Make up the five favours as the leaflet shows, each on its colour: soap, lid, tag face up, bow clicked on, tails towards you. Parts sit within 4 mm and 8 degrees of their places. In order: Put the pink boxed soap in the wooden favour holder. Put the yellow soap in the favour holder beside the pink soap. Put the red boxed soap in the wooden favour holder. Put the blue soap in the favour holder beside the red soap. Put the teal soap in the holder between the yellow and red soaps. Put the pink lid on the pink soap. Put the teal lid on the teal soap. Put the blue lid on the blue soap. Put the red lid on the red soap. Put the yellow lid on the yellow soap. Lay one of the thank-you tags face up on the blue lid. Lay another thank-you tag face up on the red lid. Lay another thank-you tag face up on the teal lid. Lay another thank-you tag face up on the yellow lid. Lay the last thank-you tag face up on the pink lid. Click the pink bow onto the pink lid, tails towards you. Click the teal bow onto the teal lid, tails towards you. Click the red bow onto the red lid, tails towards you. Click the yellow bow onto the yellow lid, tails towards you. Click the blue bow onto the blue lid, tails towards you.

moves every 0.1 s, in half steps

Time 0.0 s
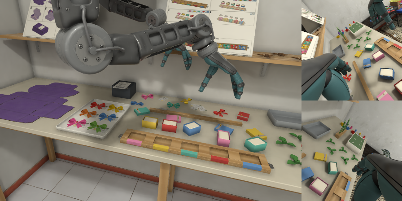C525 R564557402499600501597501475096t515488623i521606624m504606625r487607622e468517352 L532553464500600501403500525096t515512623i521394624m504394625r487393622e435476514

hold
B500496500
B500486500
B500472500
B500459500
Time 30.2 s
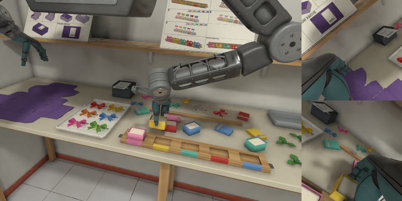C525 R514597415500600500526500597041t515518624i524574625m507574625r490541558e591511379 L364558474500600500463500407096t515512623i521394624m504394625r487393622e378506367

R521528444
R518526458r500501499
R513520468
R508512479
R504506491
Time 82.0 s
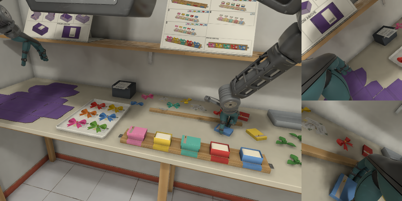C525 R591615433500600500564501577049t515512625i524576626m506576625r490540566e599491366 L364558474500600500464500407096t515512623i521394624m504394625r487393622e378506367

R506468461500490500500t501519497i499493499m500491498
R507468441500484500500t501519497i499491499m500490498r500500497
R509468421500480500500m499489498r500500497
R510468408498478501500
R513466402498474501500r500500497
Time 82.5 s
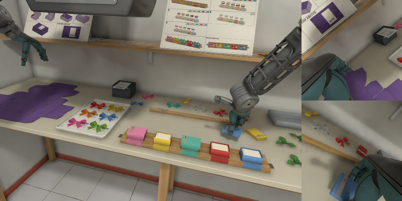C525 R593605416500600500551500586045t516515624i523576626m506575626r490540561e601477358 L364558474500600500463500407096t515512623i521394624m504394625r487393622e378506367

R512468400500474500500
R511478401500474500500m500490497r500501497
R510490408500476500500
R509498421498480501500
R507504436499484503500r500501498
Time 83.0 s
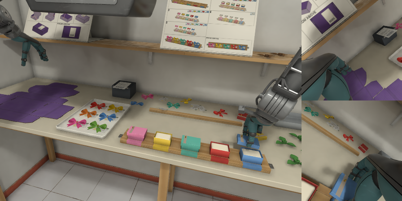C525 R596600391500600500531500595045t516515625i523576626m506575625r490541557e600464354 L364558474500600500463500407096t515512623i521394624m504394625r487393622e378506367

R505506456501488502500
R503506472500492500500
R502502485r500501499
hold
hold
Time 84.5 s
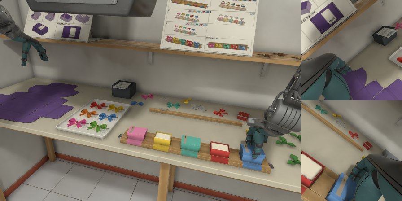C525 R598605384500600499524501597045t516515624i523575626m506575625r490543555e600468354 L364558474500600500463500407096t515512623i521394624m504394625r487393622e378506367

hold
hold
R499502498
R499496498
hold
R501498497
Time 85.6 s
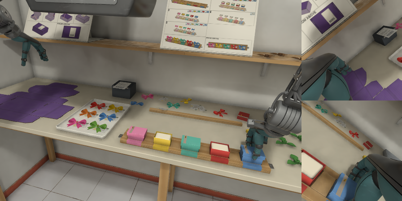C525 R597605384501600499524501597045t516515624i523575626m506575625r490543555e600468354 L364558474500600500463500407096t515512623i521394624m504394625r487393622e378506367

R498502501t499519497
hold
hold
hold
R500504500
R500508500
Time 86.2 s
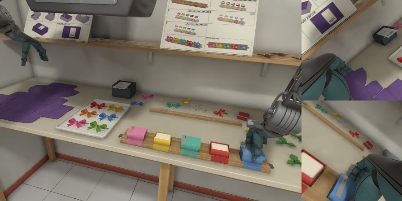C525 R597606384501600499524500597045t515515624i523575626m506575625r490543555e600469354 L364558474500600500463500407096t515512623i521394624m504394625r487393622e378506367

R500510500
R502508499t501514498i500494499m500493498
Rt500505500i500498500m500497500
Rt500499500i500501500m500501500
Rt500497500i500504500m500503500
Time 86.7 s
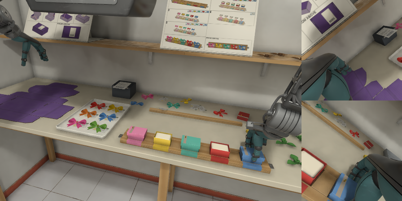C525 R597607384501600500524500597047t515513625i524575626m506575625r490543555e600470354 L364558474500600500463500407096t515512623i521394624m504394625r487393622e378506367

Rt500496500i500506500m500505500
Rt500493500i500510500m500510500r500498505
Rt500496500i500507500m500508500r500499506
Rt500499500m500505500r500499507
Rr500499506
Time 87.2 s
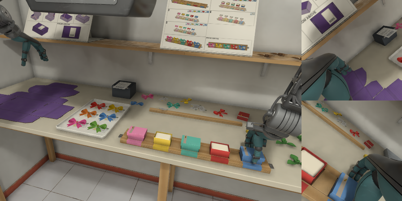C525 R597608384501600499524500597063t515507625i524585626m506585625r490541561e600471354 L364558474500600500464500407096t515512623i521394624m504394625r487393622e378506367

Ri500499500r500499505
R501498502
R502484506
R504468514t500494500i500507500m500506500
R517466534500504500500t500489500i500512500m500511500
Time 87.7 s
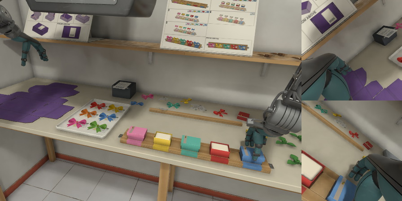C525 R598605385501600499524501597062t515508625i524585626m506585625r490540566e600467354 L364558474500600500463500407096t515512623i521394624m504394625r487393622e378506367

R526476559501508502500
R534488583501510502500
R539496596500512500500
R544502603500514500500
R545506604500514500500
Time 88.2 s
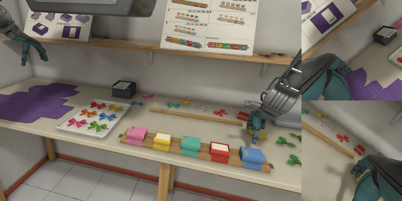C525 R607601407500600499534501594084t515497624i524596626m506596625r490540566e601468355 L364558474500600500463500407096t515512623i521394624m504394625r487393622e378506367

R545506604500512500500
R544506603502512499500
R544506603502514499500
R544508603500514500500e505544544
R542508604500514500500e506544562
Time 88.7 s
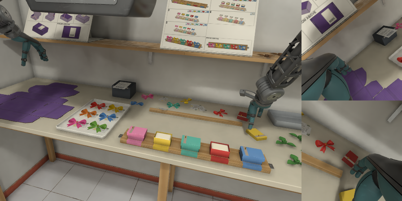C525 R619604434499600500545501589084t515497625i524596626m506596625r490540566e602480363 L364558474500600500464500407096t515512623i521394624m504394625r487393622e378506367

R545510604501514497500
R542514599499512498500
R539514591500512500500
R534510580502510499500
R528510563499508498500
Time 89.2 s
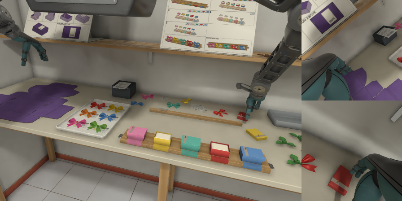C525 R630607460500600500554500584084t515497625i524596626m506596625r490540566e602490382 L364558474500600500464500407096t515512623i521394624m504394625r487393622e378506367

R519510545499506498500
R512506530502504499500
R506504513
R502500503500502500500
hold
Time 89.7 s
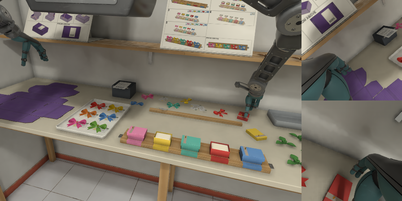C525 R633609467500600500557500582084t515497625i524596626m506596625r490540566e600492390 L364558474500600500463500407096t515512623i521394624m504394625r487393622e378506367

hold
hold
hold
R492504505500496500500
R483512511500494500500
R483522511
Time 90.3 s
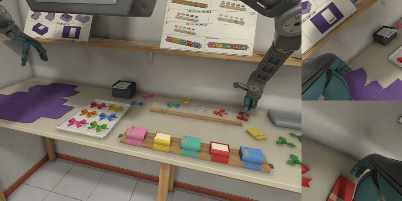C525 R631609468500600500555500583084t515497625i524596626m506596625r490540566e600493390 L364558474500600500463500407096t515512623i521394624m504394625r487393622e378506367

R490530506500498500500t500504500i500496500m500495500
R497528502500498500500
R500520500t500504500i500496500m500495500
Rt500504500i500496500m500495500
Rt500504500i500496500m500495500
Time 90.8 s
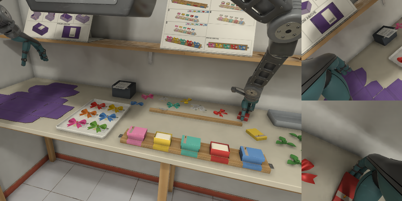C525 R630615468500600500554500584073t515503625i524591626m506589625r490540566e598498393 L364558474500600500463500407096t515512623i521394624m504394625r487393622e378506367

R500500500t500504500i500496500m500495500
Rt500504500i500496500m500495500
Rt500499500i500496500m500501500
R499498498i500496500m500501500
R496486493500502500500t500505500i500499500m500498500
R489472486500506500500t501513500i500498500m500494499r500500498e516472476
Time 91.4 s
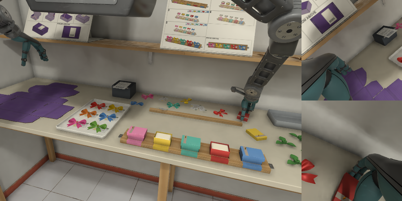C525 R629614468500600500555500584070t515502624i524586626m506588625r490540566e598497391 L364558474500600500464500407096t515512623i521394624m504394625r487393622e378506367

R476466466500516500500t501520499i499494500m500491499r500500497
R461470446500524500500i499492500m500491499
R448478429500532500500t501518499i499490500m500489499r500500497
R439482423500536500500r500500497
R437486419501538502500t500518499
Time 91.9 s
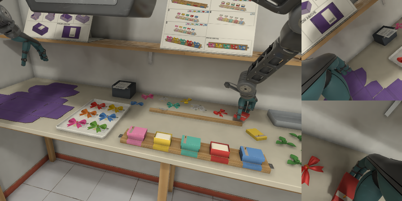C525 R618607453500600500573500568065t515506624i523586626m506586625r490541562e601490376 L364558474500600500463500407096t515512623i521394624m504394625r487393622e378506367

R438488416501538502500r500500497
R437490415498538501500e502480473
R436490418498538501500
R437488419500538500500r500501498
R437490415500540500500
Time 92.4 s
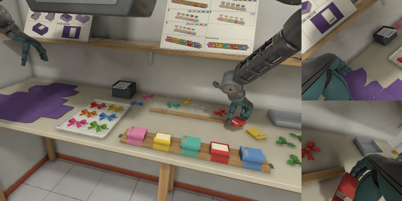C525 R602603431500600500592500539065t515506624i523586626m506586625r490541558e601485367 L364558474500600500464500407096t515512623i521394624m504394625r487393622e378506367

R437492415498540501500
R438492416498538501500r500501498
R438492416500538500500
R438494416500538500500
R437498419498538501500
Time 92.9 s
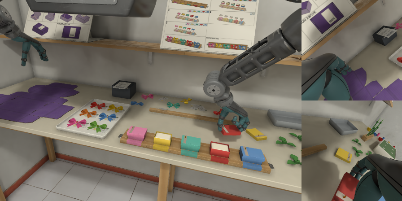C525 R585600408500600501600500503065t515506624i523586626m506586625r490542556e600485363 L364558474500600500464500407096t515512623i521394624m504394625r487393622e378506367

R439500423498536501500
R448502433500532500500
R457504444500526500500
R470504460498518501500
R481504474498512501500e499506503
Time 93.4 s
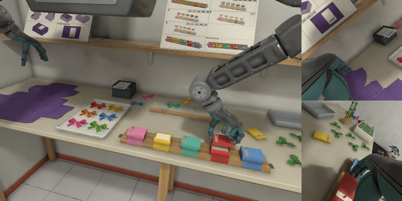C525 R572601392500600500597500477065t515506624i523586626m506586625r490542556e599489362 L364558474500600500463500407096t515512623i521394624m504394625r487393622e378506367

R493502488e502502506
hold
hold
hold
R499504498497500499500
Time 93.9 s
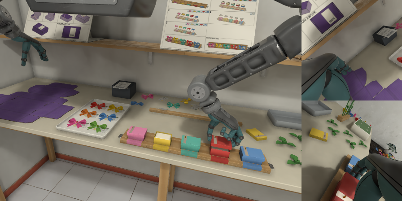C525 R571601390500600500597500474065t515506624i523586626m506586625r490542556e599490362 L364558474500600500463500407096t515512623i521394624m504394625r487393622e378506367

R498508497496500498500
R496510498496498498500
R499512498
R502512499
R500510500
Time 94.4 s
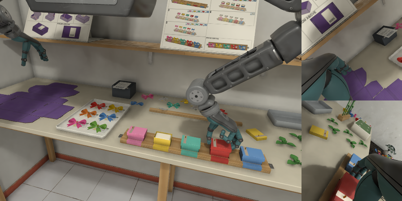C525 R571604390501600497597498475065t515506624i523586626m506586625r490542556e598492363 L364558474500600500463500407096t515512623i521394624m504394625r487393622e378506367

R498510501
R498510501
hold
hold
hold
R498504501
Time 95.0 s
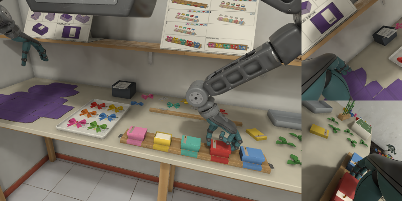C525 R571605390501600497597498475065t515506624i523586626m506586625r490542556e598494364 L364558474500600500463500407096t515512623i521394624m504394625r487393622e378506367

R500508500
R498510501
R498508501t500514500i500493500m500492499r500501500
Rt500504500i500498500m500497500r500501500
R497504499t500499500i500501500m500501500r500499500
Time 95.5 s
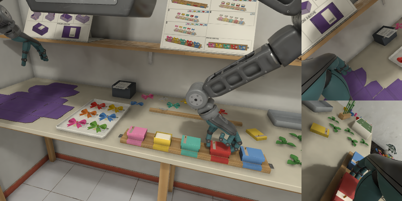C525 R571607390501600497597498475066t515506624i524587626m506587626r490543556e597495364 L364558474500600500463500407096t515512623i521394624m504394625r487393622e378506367

Rt500497500i500503500m500503500r500499500
Rt500495500i500505500m500505500
Rt500493500i500508500m500508500r500499504
Rt500495500r500498507
Rt500498500i500503500m500503500r500499508
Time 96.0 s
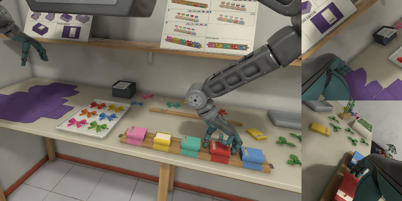C525 R570607390501600497597498475082t515498624i524595626m506595626r490541559e597495364 L364558474500600500464500407096t515512623i521394624m504394625r487393622e378506367

Ri500499500r500499506
Ri500499500r500500504
R503496501
R502480503497500502500
R503466508494496502500t500499500i500501500m500501500
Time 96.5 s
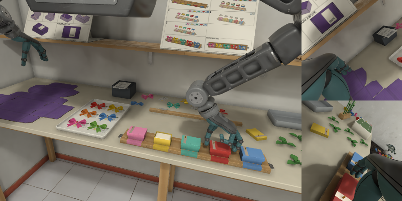C525 R570604390500600496597499476081t515499624i524595626m506595626r490540566e598494364 L364558474500600500463500407096t515512623i521394624m504394625r487393622e378506367

R509466525494482502500
R515478543494470502500i500501500
R519488552493464504500
R519494552494462506500
R521498548496462505500
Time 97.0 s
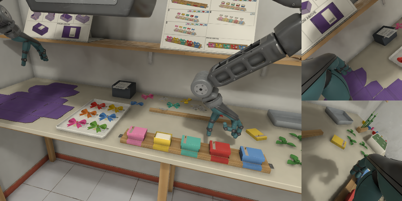C525 R575600401499600490600501505083t515498624i524596626m507596626r490540566e599489364 L364558474500600500463500407096t515512623i521394624m504394625r487393622e378506367

R524500546496462505500
R525500543496462505500
R528500541498462504500
R529502538499462506500
R529502538499462506500
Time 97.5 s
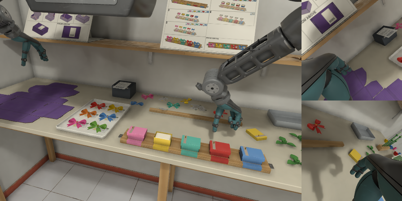C525 R582600413499599487592506539083t515498624i524596626m507596626r490540566e601484363 L364558474500600500463500407096t515512623i521394624m504394625r487393622e378506367

R531502535499462506500
R532502532499462506500
R535502530500462507500
R534502528502462506500
R537502524502462506500
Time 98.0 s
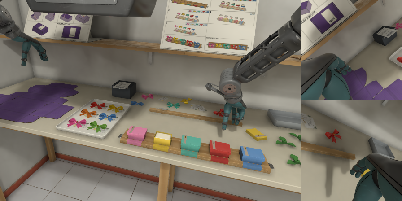C525 R591601421498599486572511569083t515498624i524596626m507596626r490540566e601479362 L364558474500600500463500407096t515512623i521394624m504394625r487393622e378506367

R538502523502462506500
R542502521503462505500
R541504519503464505500
R540506515503464505500
R544506513505462504500
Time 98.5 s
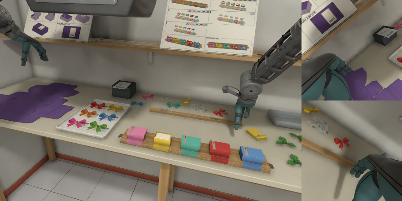C525 R602603426498599488543512589083t515498624i524596626m507596626r490540566e602476361 L364558474500600500463500407096t515512623i521394624m504394625r487393622e378506367

R547506511505462504500
R546508509505464504500
R535506506505472504500
R524504504504480502500
R520504502503484501500
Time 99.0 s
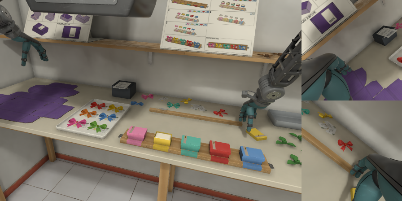C525 R611604428498600491518509598083t515498624i524596626m507596626r490540566e602477362 L364558474500600500463500407096t515512623i521394624m504394625r487393622e378506367

R519506504503484501500
R523506502503484501500
R531508500503478501500e490528488
R539508499504472500500
R548512493506466501500
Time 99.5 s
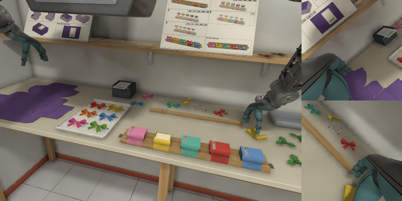C525 R619606428499600494497506600083t515498624i524596626m507596626r490540566e600483360 L364558474500600500463500407096t515512623i521394624m504394625r487393622e378506367

R554510499507464500500
R547510499507470500500
R532508499506478498500
R517506497504486500500
hold
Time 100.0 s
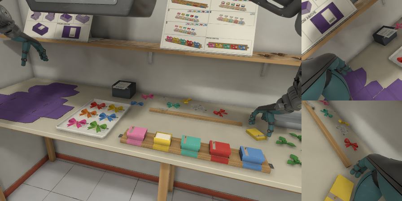C525 R628609427499600500475500597083t515498624i524596626m507596626r490540566e597493362 L364558474500600500464500407096t515512623i521394624m504394625r487393622e378506367

R503500501
hold
R500500500
R494504499
R486510497501500497500
R483520496
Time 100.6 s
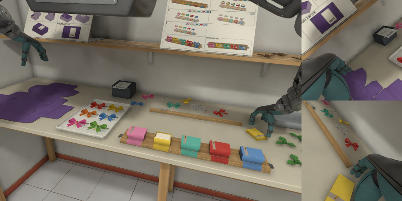C525 R628609427500600500475500597083t515498624i524596626m507596626r490540566e597493362 L364558474500600500464500407096t515512623i521394624m504394625r487393622e378506367

R489528498t500503500i500499500m500498500
R496526500t500505500i500496500m500495500
R498520501t500505500
R500512500t500505500i500496500m500495500
Rt500505500i500496500m500495500
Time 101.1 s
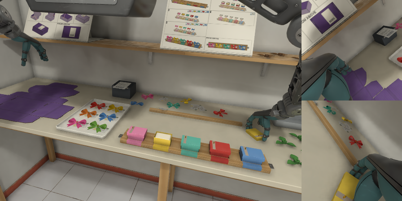C525 R626615427501600500475500597074t515503624i524592626m506591626r490540566e595498363 L364558474500600500463500407096t515512623i521394624m504394625r487393622e378506367

Rt500505500i500496500m500495500
R502500499t500505500i500496500m500495500
Rt500499500i500496500m500501500
R500500500t500504500i500499500m500498499
R494490499500504500500t500512500i500497500m500495499r500500498
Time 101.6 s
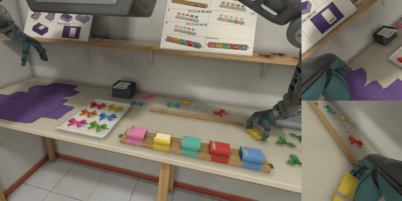C525 R626615427501600500476500597069t515505624i524588626m506589625r490540566e595498363 L364558474500600500464500407096t515512623i521394624m504394625r487393622e378506367

R486476497500508500500t501520499i499494500m500491499r500500497
R470472493500518500500i499492500
R447478491501528502500t501519499i499491500m500490499r500500497
R438484487501532502500t501518499m500489499r500500497
R443488489500530500500i500491500
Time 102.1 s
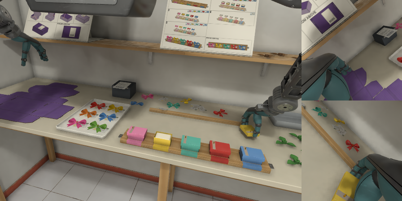C525 R615609424500600500497500600065t515508624i523588625m507588625r490540561e597487356 L364558474500600500463500407096t515512623i521394624m504394625r487393622e378506367

R451490491500528500500r500500497
R449492490501526502500
R445494488501528502500r500501497
R444492486500530500500
R439488486500534500500
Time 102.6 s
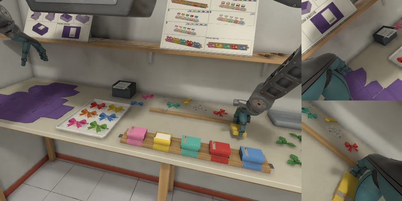C525 R602607422500600500521500598065t515508624i524588625m507588625r490541557e591488343 L364558474500600500464500407096t515512623i521394624m504394625r487393622e378506367

R434486485500538500500m499490499r500501499
R431488485500538500500
R431488485502538499500
R432486486502538499500r499501499
R429488486500538500500
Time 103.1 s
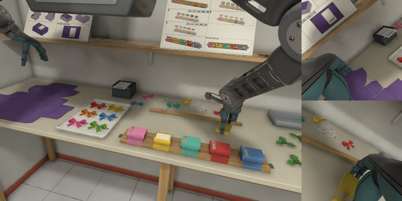C525 R584603418500600500554500584065t515508624i524588625m506588625r490542556e569499325 L364558474500600500464500407096t515512623i521394624m504394625r487393622e378506367

R429488486500538500500
R429488486500538500500
R429486486500538500500e389536478
R430486487500538500500e390530487
R429488486500538500500e387524493
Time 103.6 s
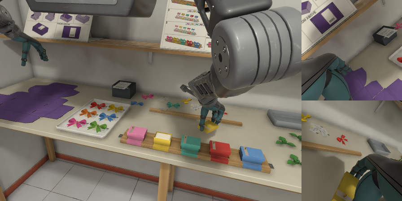C525 R564599413500600500582500557065t515508624i524588625m506588625r489543556e539509318 L364558474500600500464500407096t515512623i521394624m504394625r487393622e378506367

R429488486500538500500e386518499
R431488485500538500500e390512506
R432490486500538500500e417506508
R429496486500538500500e452506509
R432498486500538500500e473508510
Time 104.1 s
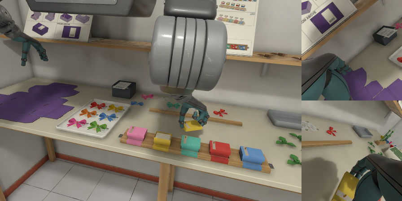C525 R545597409500600500597500525065t515508624i524588625m506588625r489543556e515512319 L364558474500600500464500407096t515512623i521394624m504394625r487393622e378506367

R432502486500538500500e481512512
R431506485500538500500e486516516
R431508485500538500500e489518516
R432510486500538500500e491522520
R437514486499536503500e496526524
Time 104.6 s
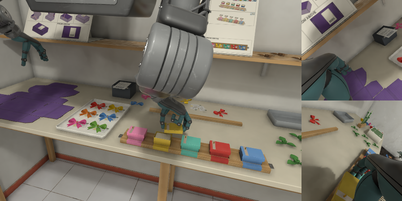C525 R527598406500600500599500490065t515508624i524588625m506588625r489543556e512516323 L364558474500600500463500407096t515512623i521394624m504394625r487393622e378506367

R443516489499532503500t500518499i499491500m500490499e498524523
R459514491498524501500e497518518
R472510494500514500500e496512512
R488504496500506500500e499506506
hold
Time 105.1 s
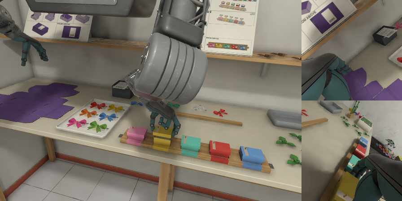C525 R519601404500600500597500474065t515507624i523588625m506588625r489543556e511520327 L364558474500600500464500407096t515512623i521394624m504394625r487393622e378506367

R500500500498500501500
hold
hold
R500504500e511504502
R500510500500498500500e522508505
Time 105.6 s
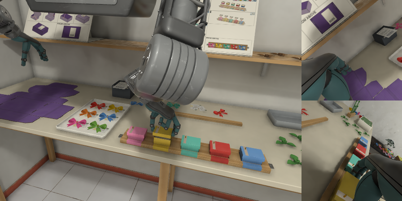C525 R518601404500600499597500474065t515507624i523588625m506588625r489543556e512521327 L364558474500600500463500407096t515512623i521394624m504394625r487393622e378506367

R501512502e525510506
R501512502e522510505
R498510501e520510506
R500510500e518508505
R502510499e510504505
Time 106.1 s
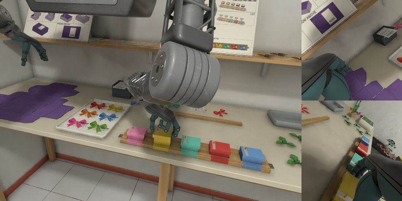C525 R519604404500600500597500475065t514507624i523587625m506587625r489543556e517523329 L364558474500600500463500407096t515512623i521394624m504394625r487393622e378506367

R500510500
hold
R500508500
hold
hold
R500500500
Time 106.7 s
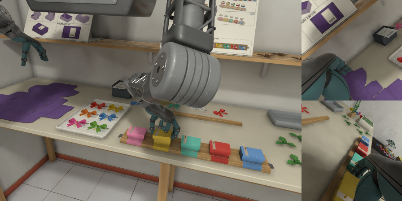C525 R519605404500600499597499475065t514507624i523587625m506587625r489543556e518524329 L364558474500600500464500407096t515512623i521394624m504394625r487393622e378506367

R500496500
R499496498
hold
R499502498
R500506500
